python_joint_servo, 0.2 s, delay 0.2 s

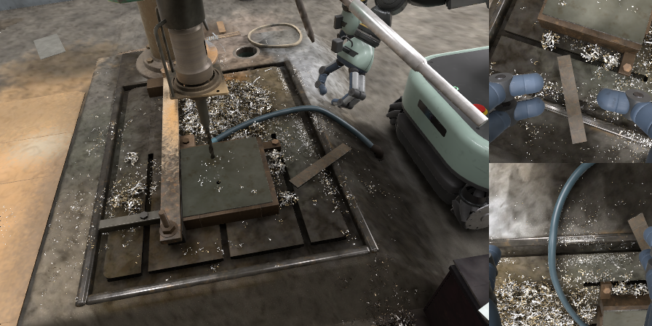R joints 1 76 6 0 -76 -91, 463 -176 197, 0 0 -100, 0 100 0, 126, tips 0 -75 146, 12 74 147, -12 74 147. L joints -27 74 44 -33 -53 148, 579 14 218, 55 20 -81, 29 -96 -5, 43, tips 0 31 129, 12 -29 130, -12 -29 130. Torso joints 154. Camera 834 674 730, -4 -70 -71, -99 15 -9
right.servo_j([0.015, 1.327, 0.006, -0.001, -1.327, -1.585])
right.gripper.move(0.126)
right.move_thumb(0.000, -0.075, 0.146)
right.move_index(0.012, 0.074, 0.147)
right.move_middle(-0.012, 0.074, 0.147)
left.servo_j([-0.479, 1.293, 0.044, -0.569, -0.929, 2.587])
left.gripper.move(0.043)
left.move_thumb(0.000, 0.031, 0.129)
left.move_index(0.012, -0.029, 0.130)
left.move_middle(-0.012, -0.029, 0.130)
torso.move(0.154)

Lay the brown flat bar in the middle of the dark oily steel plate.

right.servo_j([0.015, 1.310, 0.009, -0.001, -1.310, -1.586])
left.servo_j([-0.480, 1.276, 0.046, -0.576, -0.915, 2.598])
left.move_index(0.012, -0.030, 0.130)
left.move_middle(-0.012, -0.030, 0.130)
torso.move(0.115)
